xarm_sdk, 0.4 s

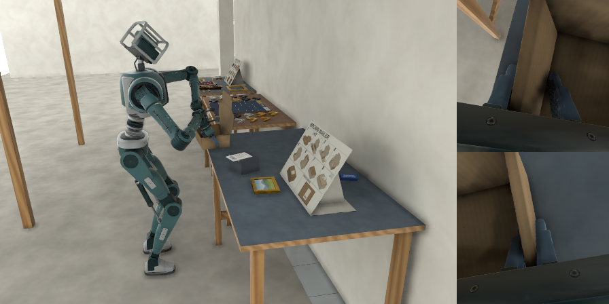R 430 -112 850, 49 5 -87, 10 -100 0, 9. L 417 120 845, 38 3 -92, 8 -100 0, 39. Base. Camera 172 -2210 1567, 14 93 -34, 99 -16 -2
right.set_servo_cartesian([430.2, -111.7, 849.5, -179.9, -29.3, 5.4])
right.set_gripper_position(68)
left.set_servo_cartesian([416.7, 119.5, 844.8, 179.9, -22.6, 4.7])
left.set_gripper_position(305)
base.move(0.0, 0.0, 0.0)

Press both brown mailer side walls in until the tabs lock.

right.set_servo_cartesian([430.1, -112.2, 847.6, -179.3, -29.0, 6.0])
right.set_gripper_position(0)
left.set_servo_cartesian([416.2, 127.8, 844.3, 179.9, -22.9, 3.9])
left.set_gripper_position(2)
base.move(0.1, 0.0, 0.0)
